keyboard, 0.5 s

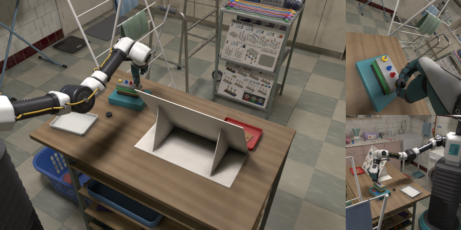R -166 864 1249, 0 100 0, -20 0 98, 21, tips 15 28 124, 23 65 125, 6 63 124, -10 40 63, -21 40 57. Base. Camera 993, 0 65 76, 100 1 0

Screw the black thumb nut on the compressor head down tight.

> f1 s1 e36 x16 thumb 0 1 0 index 0 -2 -1 middle 0 -1 -1 ring 0 0 -4 little 0 1 -2
